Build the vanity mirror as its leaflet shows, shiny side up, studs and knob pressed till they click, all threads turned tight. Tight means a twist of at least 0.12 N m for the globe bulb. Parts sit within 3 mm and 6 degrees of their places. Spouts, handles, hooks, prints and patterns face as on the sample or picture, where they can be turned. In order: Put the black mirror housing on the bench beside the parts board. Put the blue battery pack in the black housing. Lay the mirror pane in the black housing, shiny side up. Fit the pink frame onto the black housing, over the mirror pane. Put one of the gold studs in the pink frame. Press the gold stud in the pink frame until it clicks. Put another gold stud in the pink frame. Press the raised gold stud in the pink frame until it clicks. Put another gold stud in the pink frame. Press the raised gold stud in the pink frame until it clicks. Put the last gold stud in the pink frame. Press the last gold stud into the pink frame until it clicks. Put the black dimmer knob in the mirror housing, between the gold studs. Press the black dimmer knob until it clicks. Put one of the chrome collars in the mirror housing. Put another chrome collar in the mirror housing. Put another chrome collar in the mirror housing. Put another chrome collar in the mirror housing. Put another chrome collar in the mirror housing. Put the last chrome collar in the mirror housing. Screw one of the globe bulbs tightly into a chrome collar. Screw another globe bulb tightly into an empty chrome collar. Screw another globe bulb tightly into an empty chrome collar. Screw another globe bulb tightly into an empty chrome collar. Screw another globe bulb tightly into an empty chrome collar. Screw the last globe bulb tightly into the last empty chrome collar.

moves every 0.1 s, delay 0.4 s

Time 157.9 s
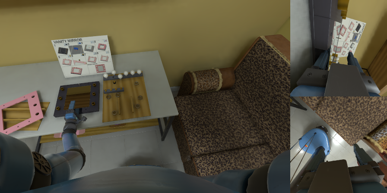C557 R628695225500600500590500456094e552653241 L376708366485511598498401510062e427649266

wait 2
L501500495
L502499488
L503498480
L504496475
L504485479
L502474486
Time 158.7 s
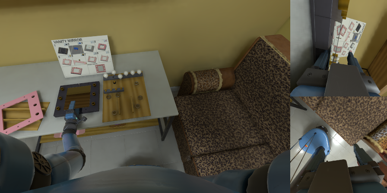C557 R628695225500600500590500456094e552653241 L377709364485511598498401511062e429650263

L501474493
L500482497
L500490499
hold
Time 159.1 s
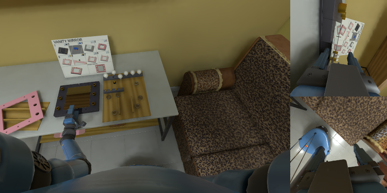C557 R628695225500600500590500456094e552653241 L378704356485511598498401511062e438653253

hold
hold
hold
hold
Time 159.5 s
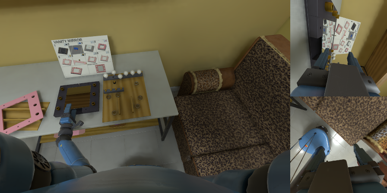C557 R628695225500600500590500456094e552653241 L378697354485511598498401511062e441653251

L500501501
hold
hold
L500500500
hold
